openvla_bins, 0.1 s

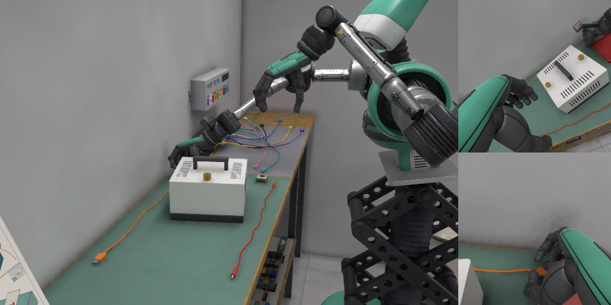R -154 64 1468, -30 95 -4, -84 -24 48, 5, tips 17 33 106, 18 62 107, 6 43 74, -10 40 66, -21 39 59. L 121 -109 1109, -1 95 30, 98 6 -17, 61, tips 15 -9 125, 21 -85 126, 4 -85 125, -12 -86 122, -27 -87 110. Base. Camera 538, 1 -95 -30

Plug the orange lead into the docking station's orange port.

126 132 128 126 131 130 13 128 128 128 128 128 128 128 128 128 128 128 128 128 128 128 128 128 128 128 128 128 161 128 128 128 128 128 128 128 128 128 128 128 128 128 128 128 128 128 128
